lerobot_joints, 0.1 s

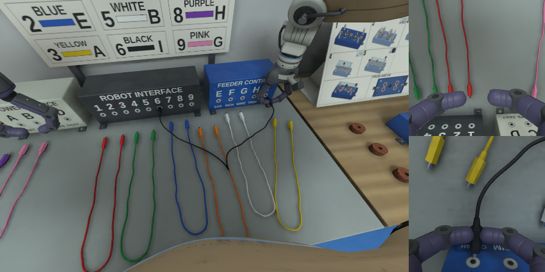R joints 123 25 -133 76 -68 33 47, 486 -317 40, 0 0 -100, -1 100 0, 6, tips 0 -12 129, 0 11 130. L joints 152 34 -122 113 -76 44 71, 347 274 176, 0 0 -100, 0 100 0, 22, tips 0 19 130, 0 -19 130. Torso joints 376. Base. Camera 109 -13 415, 59 -11 -80, -18 -98 0
{"right_j1.pos": 123.1, "right_j2.pos": 24.6, "right_j3.pos": -133.0, "right_j4.pos": 75.6, "right_j5.pos": -67.5, "right_j6.pos": 32.7, "right_j7.pos": 47.2, "right_grip.pos": 4, "right_thumb_x.pos": 0.0, "right_thumb_y.pos": -11.5, "right_thumb_z.pos": 129.3, "right_index_x.pos": 0.0, "right_index_y.pos": 10.6, "right_index_z.pos": 129.8, "left_j1.pos": 151.9, "left_j2.pos": 33.8, "left_j3.pos": -122.1, "left_j4.pos": 112.9, "left_j5.pos": -76.5, "left_j6.pos": 43.7, "left_j7.pos": 70.9, "left_grip.pos": 17, "left_thumb_x.pos": 0.0, "left_thumb_y.pos": 19.5, "left_thumb_z.pos": 130.3, "left_index_x.pos": 0.0, "left_index_y.pos": -18.8, "left_index_z.pos": 130.3, "t1.pos": 375.5, "forward.pos": 0.0, "left.pos": 0.0, "turn_left.pos": 0.0}

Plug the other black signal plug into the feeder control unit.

{"right_j1.pos": 123.2, "right_j2.pos": 24.7, "right_j3.pos": -132.8, "right_j4.pos": 75.9, "right_j5.pos": -67.4, "right_j6.pos": 32.3, "right_j7.pos": 47.4, "right_grip.pos": 0, "right_thumb_x.pos": 0.0, "right_thumb_y.pos": 3.8, "right_thumb_z.pos": 117.6, "right_index_x.pos": 0.0, "right_index_y.pos": -14.2, "right_index_z.pos": 111.5, "left_j1.pos": 151.8, "left_j2.pos": 33.8, "left_j3.pos": -122.2, "left_j4.pos": 112.8, "left_j5.pos": -76.5, "left_j6.pos": 43.7, "left_j7.pos": 70.8, "left_grip.pos": 17, "left_thumb_x.pos": 0.0, "left_thumb_y.pos": 19.4, "left_thumb_z.pos": 130.4, "left_index_x.pos": 0.0, "left_index_y.pos": -19.1, "left_index_z.pos": 130.4, "t1.pos": 375.5, "forward.pos": 0.1, "left.pos": -0.1, "turn_left.pos": 0.0}
